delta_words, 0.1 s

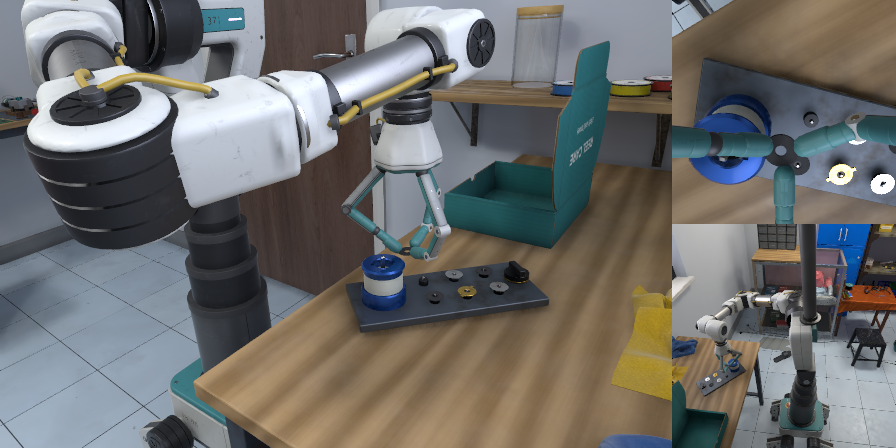R 82 326 598, 1 100 0, 99 -1 -11, 17, tips 0 -16 167, 13 8 167, -13 8 167. Camera 379, -2 39 92, 100 6 0

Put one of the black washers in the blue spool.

R left 29 up 12 near 16 tipaway 0 close 15t500504498i495497498m505497498
